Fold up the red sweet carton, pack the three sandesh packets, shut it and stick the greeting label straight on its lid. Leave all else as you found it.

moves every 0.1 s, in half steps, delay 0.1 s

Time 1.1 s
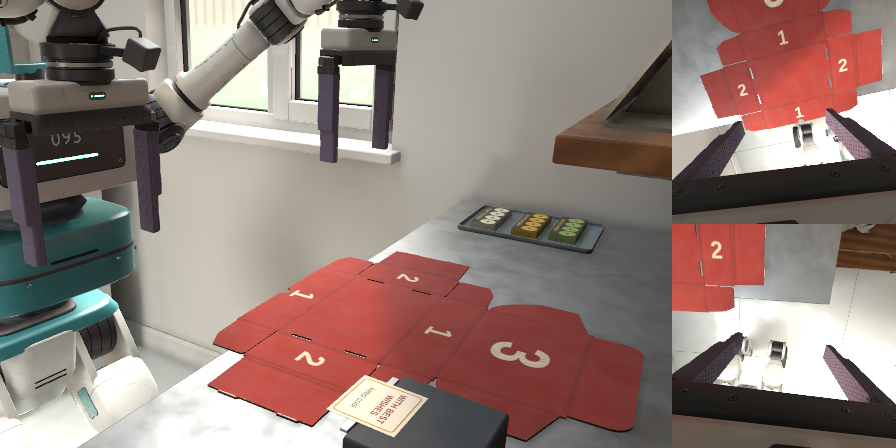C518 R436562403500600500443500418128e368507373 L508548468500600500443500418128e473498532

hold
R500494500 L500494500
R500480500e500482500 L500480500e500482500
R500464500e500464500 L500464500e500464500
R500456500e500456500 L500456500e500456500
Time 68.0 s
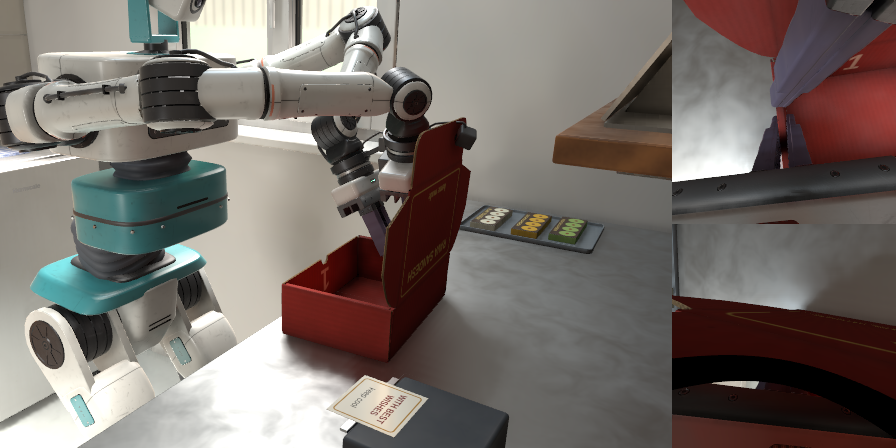C518 R535587479517593532457536417000e453525434 L530601482545586476455499411009e514505561

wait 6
L504504498500500500521
hold
hold
hold
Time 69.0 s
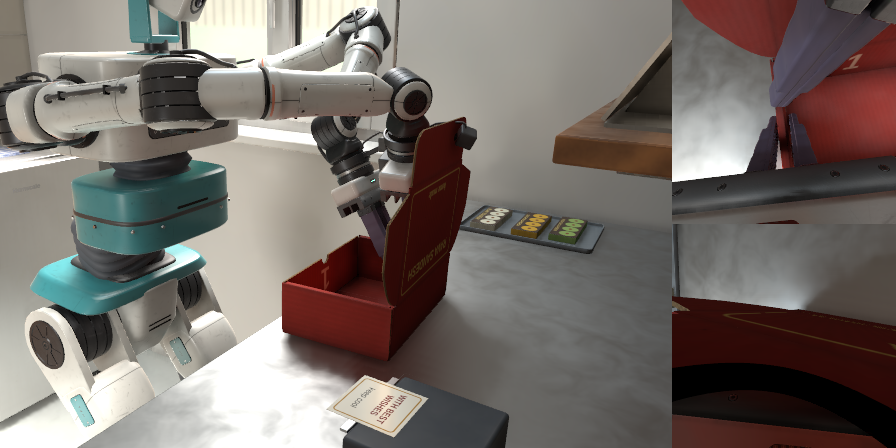C518 R535587480517593532457536417000e453525434 L530601482545586476454499411028e514505561

L506504499
L506504499501500502500
R500536496
R499518494
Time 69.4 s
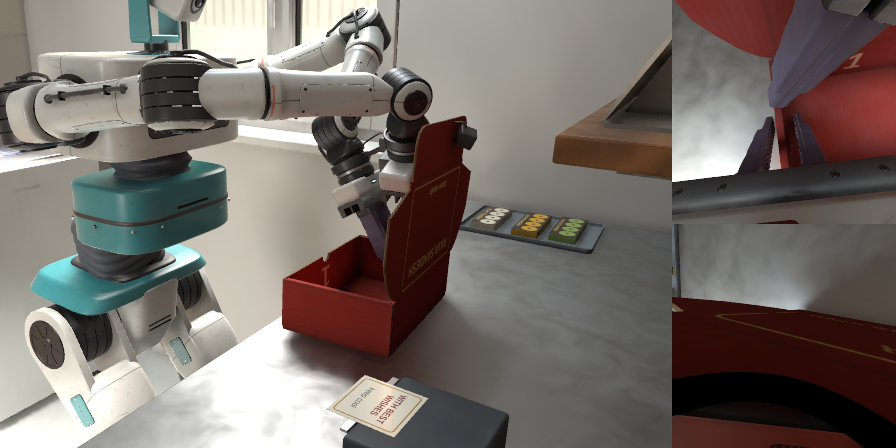C518 R535587480517593532457536417000e453525434 L530601482545586476454499411030e514505561

R493496486
R483472471493500504500
R466456448488500504500 L500492500
R450464425485500506500 L497482499502500499500
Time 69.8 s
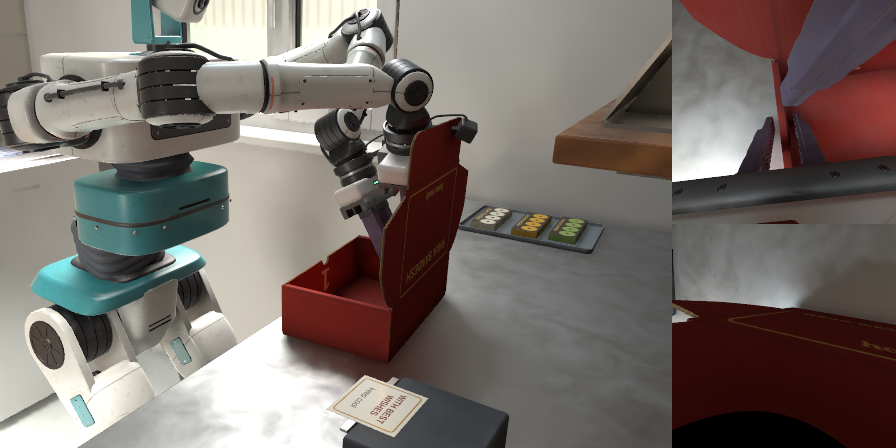C518 R531582474514595527456531415000e450520431 L531601482544586477454499411030e514505561

R443480410484502508510 L499462498
R438486406487508509507 L503434496
R433486404489522510509e442472449 L505418506499498503504
R425488399494542510500e430474444 L503418519497494504500
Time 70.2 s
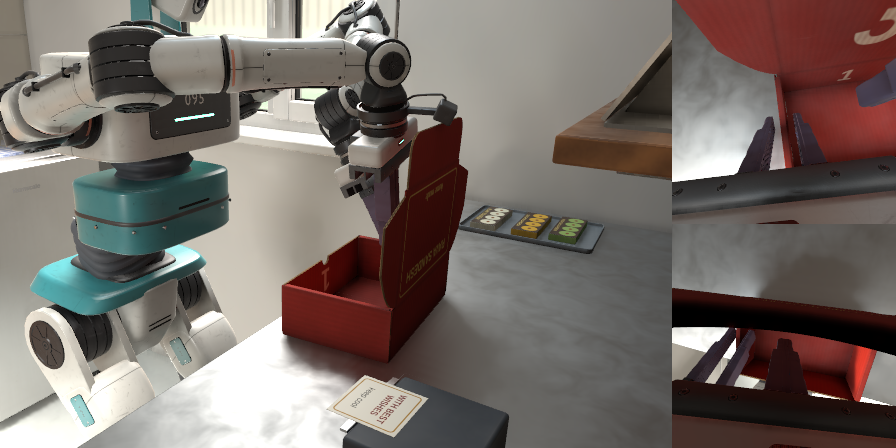C518 R517578453510598516448519417010e439515420 L531587482544587477455499411030e512499565

R423488398498558510504e415480440 L509438543497486508509
R419490395500568509500e411484445 L514466576494474514500
R427488394502574508514 L526486599490464521511
R442484388504576507500 L541498610490460523500e502518605
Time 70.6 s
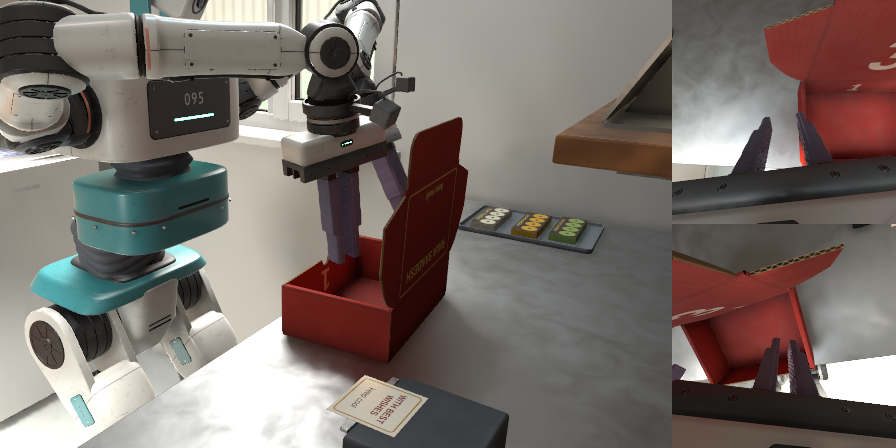C518 R500575430511599511413515453019e419511407 L534578497539590480472491404045e512497583

R460480379504576507505 L558506608491458522505e499524595
R476476375503574505500 L569506599493456522500
R499476384504574503504 L577506597495456521505
R533480402504574503500 L579506597497456520500
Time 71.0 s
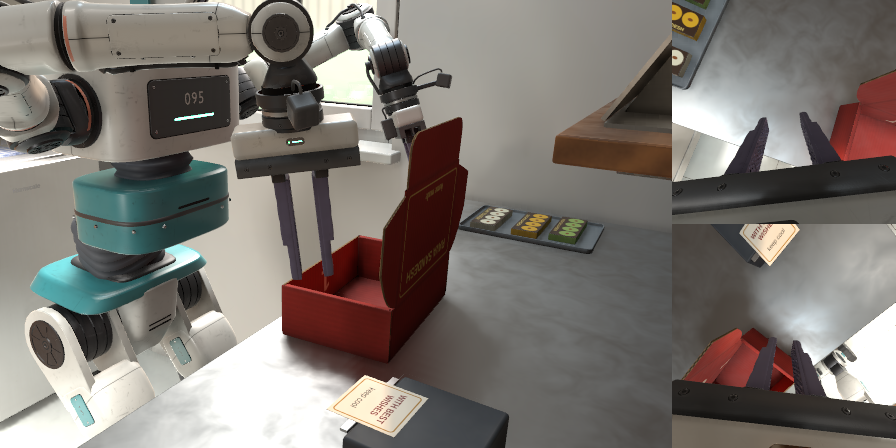C518 R494571406513599508401513501028e411511404 L547578517530594484502483402055e512501598

R555486427502564504500 L581506596497456520505e502542544
R559492456501546502500 L582506597497456520500
R545496479500528500500 L580508598498454519505
R523498493499512498500 L578510595502454517500
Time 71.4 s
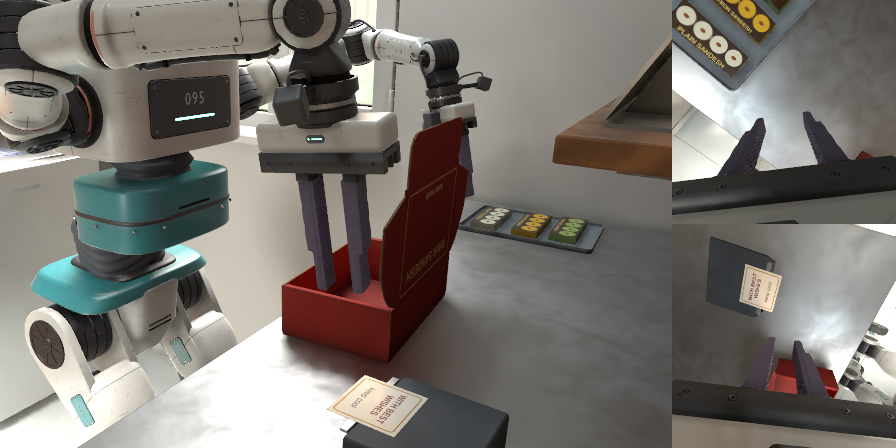C518 R504568392514599505410510543028e422511408 L564580539519598490538483409065e512510609

L575518594502454517506
L571532594503454514500
L568542593505454513503
L565544590506456512500
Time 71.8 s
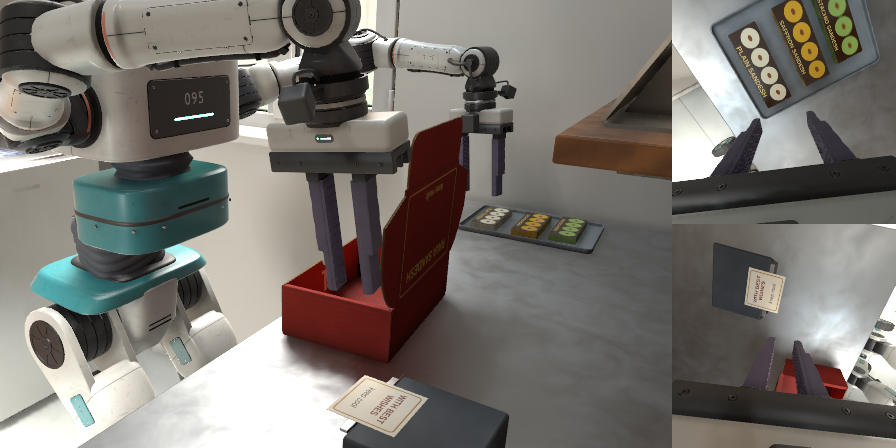C518 R506568392515599504412511546028e425511410 L580585560508600496569491428074e514515608

L556538579505462511500
L543528557504472507500
L528518533503482505500
L513508511503492501500
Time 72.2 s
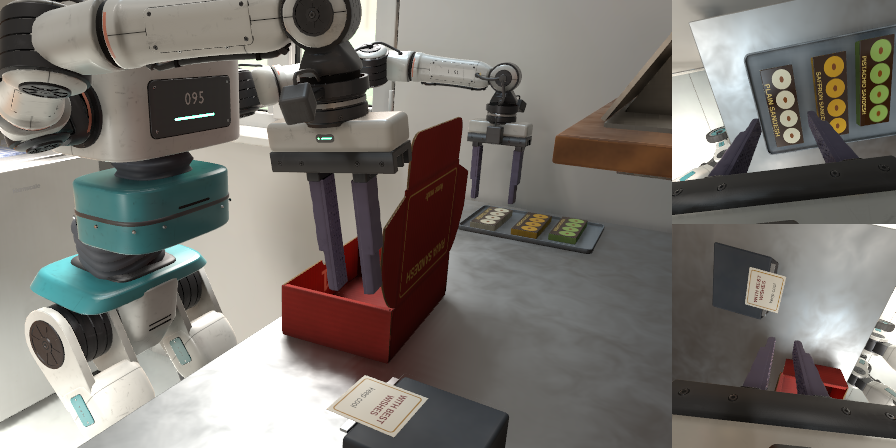C518 R506568392515599504412511545028e425511410 L591593575500600499585500448074e519522600

hold
hold
L501498502
hold
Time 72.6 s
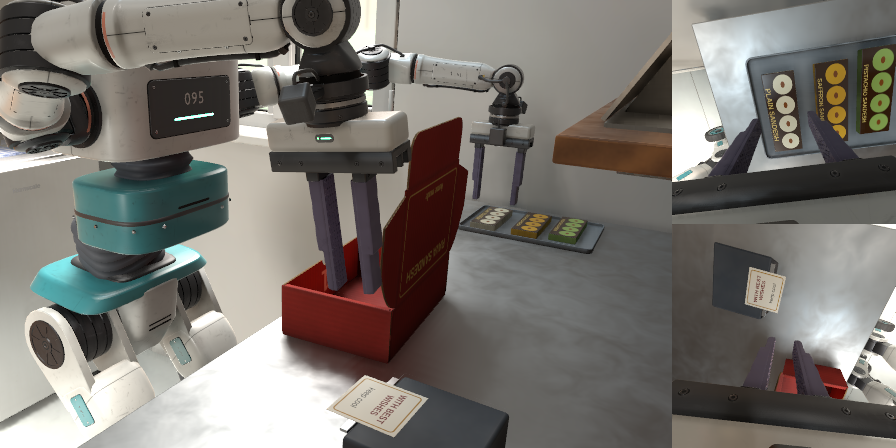C518 R506568392515599504412511545028e425511410 L592593576500600500586500449074e520523597

hold
L498498501
R499498503 L496498500
L497498499
hold
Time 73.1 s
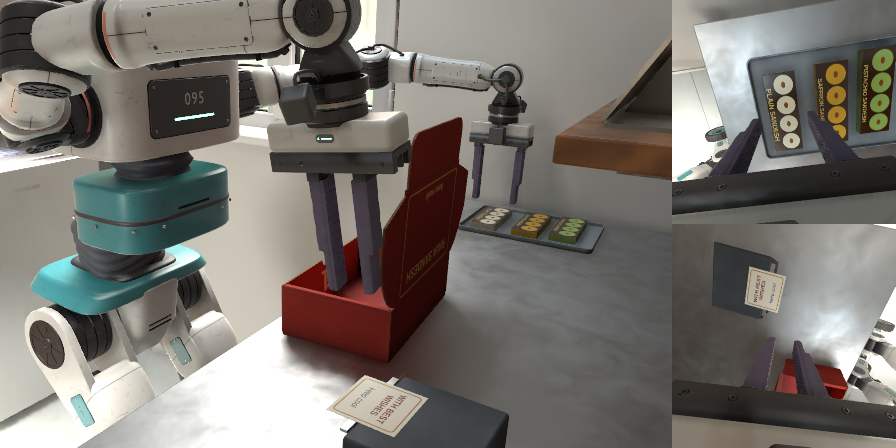C518 R506568392515599504412511545028e425511410 L591593576500600500586500449074e519522598

L500500500
hold
L500508500500500500497
L499522498500500500497
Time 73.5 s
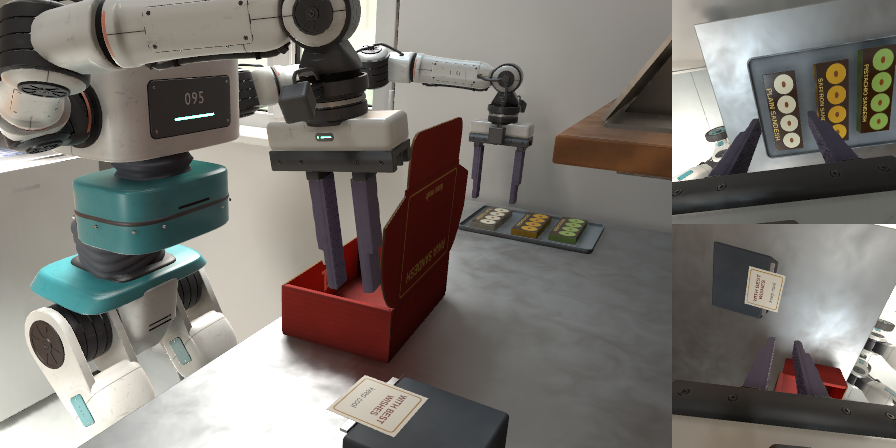C518 R506567392515599504412511545028e425511410 L591593576500600500586500449074e519523598

L499538498
L500550500
L500548500
L502534499
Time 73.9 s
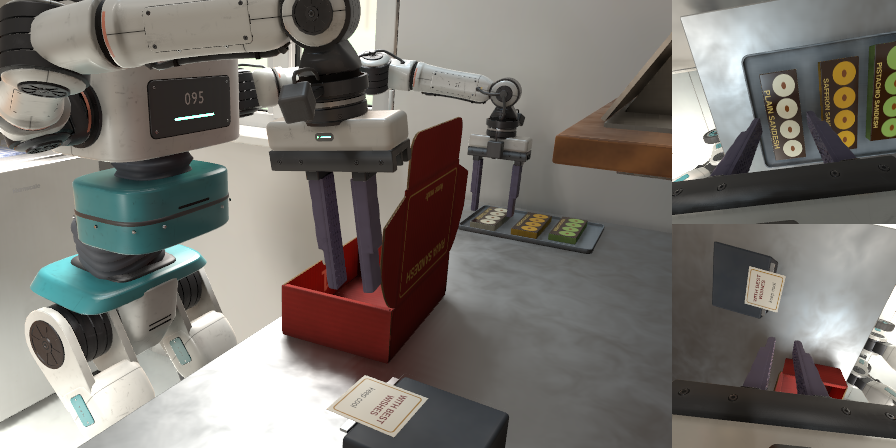C518 R506567392515599504412511545028e425511410 L591602576500600500586500449071e520526599

L500518500
hold
L500502500
hold
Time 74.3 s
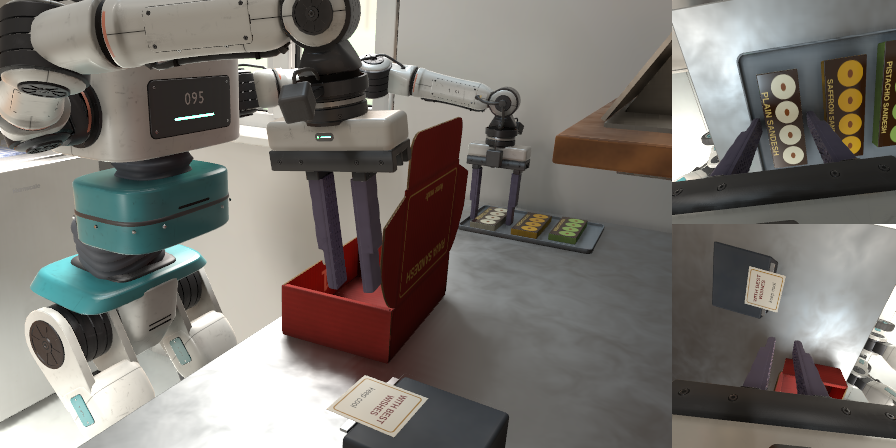C518 R506567392515599504412511545028e425511410 L591605576500600500586500449071e520528599

L500500500500500500481
hold
hold
hold
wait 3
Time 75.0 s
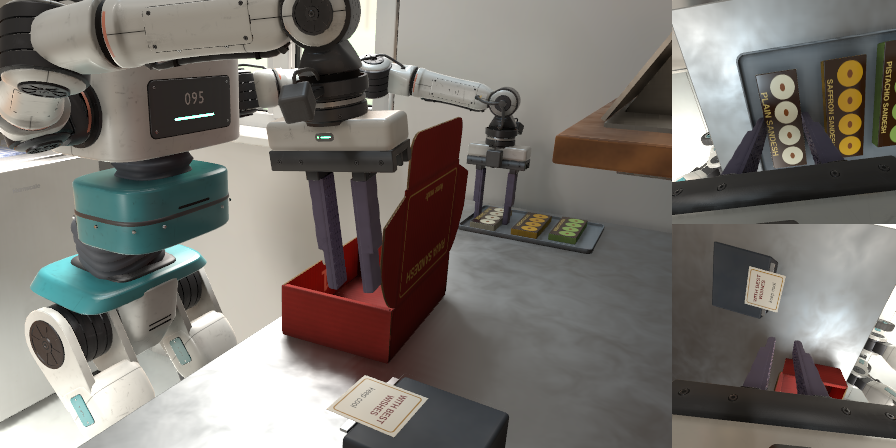C518 R506567392515599504412511545028e425511410 L591605576500600500586500449054e520528599

hold
L500488500
L499474498
L492456488
L482442478
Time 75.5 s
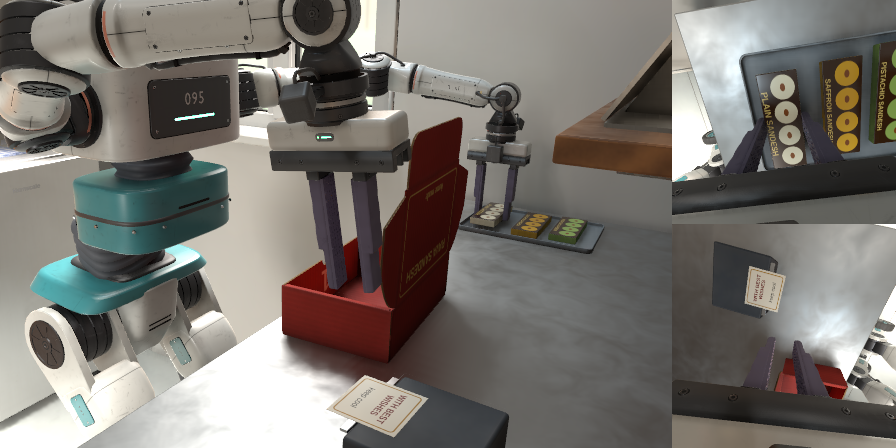C518 R506567392515599504412511545028e425511410 L590600575500600500586500449054e520525599

L466434461
L452434442500498500500
L437440422
L426446412e487460502
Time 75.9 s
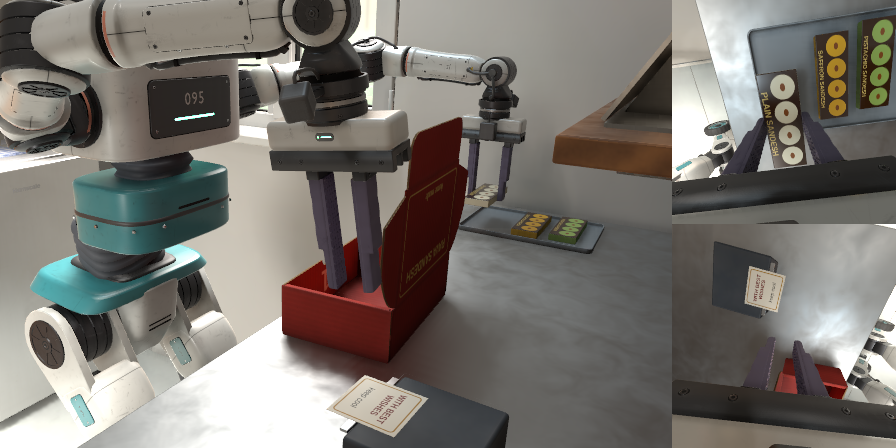C518 R506567392515599504412511545028e425511410 L582587565501600500587500450054e517519602

L423456407499498503500
L421466403
R500500500 L419480400499498503500
L417490396500498500500e500474464
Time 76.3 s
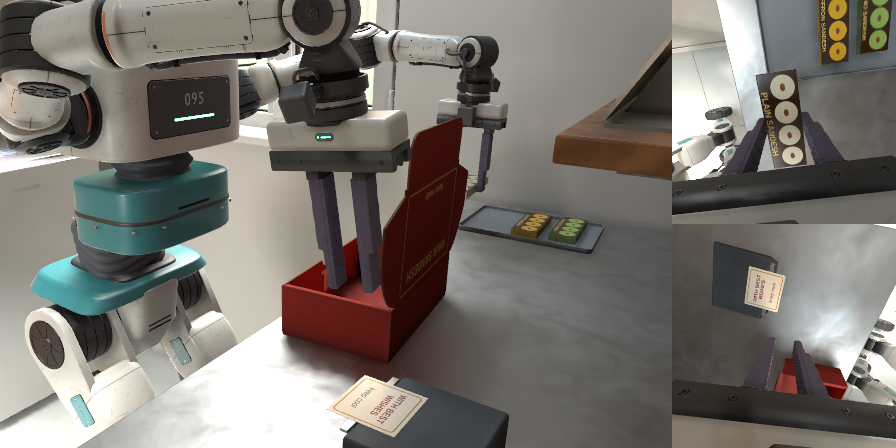C518 R506567392515599504412511545028e425511410 L565579544500600500587500451054e515512601

L417496396500498500500e501474454
L417496396498498501500e502476447
L419496395
L422496396498498501500
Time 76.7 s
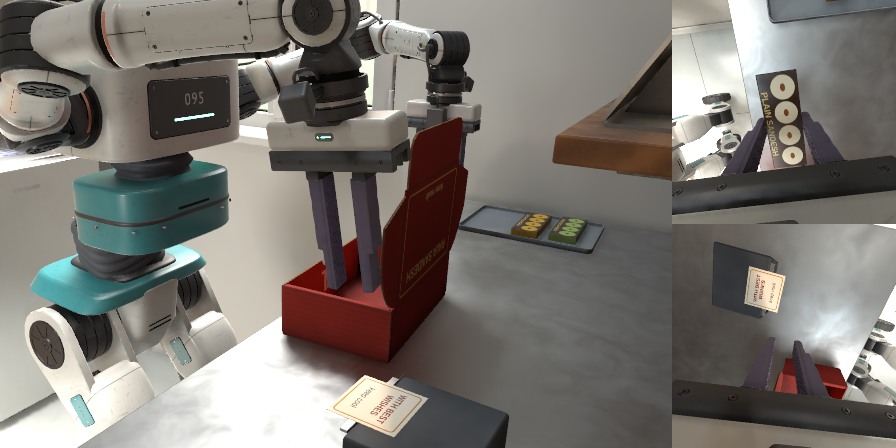C518 R506567392515599504412511545028e424511410 L547577521501600500588500453054e516506591

L425500393
L432504389e494488409
L439508385498498501500e487492396
L442510383
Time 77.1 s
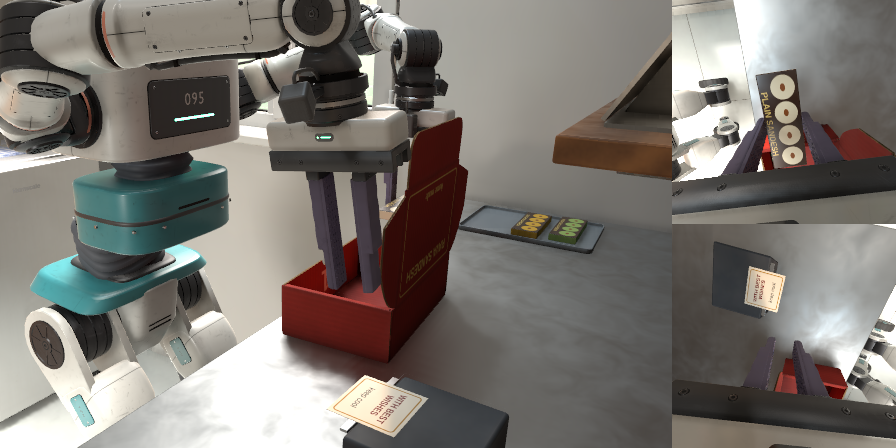C518 R506568392515599504412511545028e424511410 L530578494500600500589500454054e514503567

L446510382
L449514383
L456522397
L463534415
